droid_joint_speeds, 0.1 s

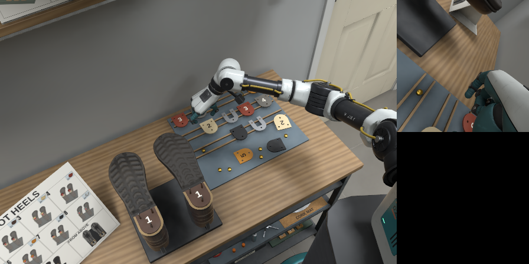R joints 18 57 77 75 -66 -45, 477 -564 907, 7 -11 -99, 88 48 1, 37, tips 15 11 114, 15 82 115, 6 44 73, -10 40 65, -22 40 58. Torso joints 366. Base. Camera 435 265 1956, 5 -59 -81, -100 2 -7

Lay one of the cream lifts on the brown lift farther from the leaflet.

[-0.05, -0.20, -0.51, -0.01, 0.36, -0.52, 0.61, 0.000, 0.000, 0.000, 0.000, 0.000, 0.000, 0.000, 0.000, 0.000, 0.000, 0.000, 0.000, 0.000, 0.000, 0.000, 0.000, 0.000, 0.000, 0.00]
